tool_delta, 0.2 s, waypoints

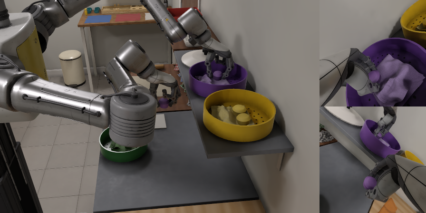R 2 584 948, 0 100 1, 97 0 26, 30, tips 14 25 134, 26 73 135, 7 70 135, -11 44 65. L 211 543 1077, 0 100 0, -100 0 9, 30, tips 14 -26 134, 26 -72 135, 7 -73 135, -11 -44 65. Base. Camera 919, -1 54 84, 100 3 0

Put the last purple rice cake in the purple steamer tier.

R500500500500500500485t499505499i500499500m500497499r500500500 L500500500500500500485t500497500i499500500m499500500r500500503 B500500500
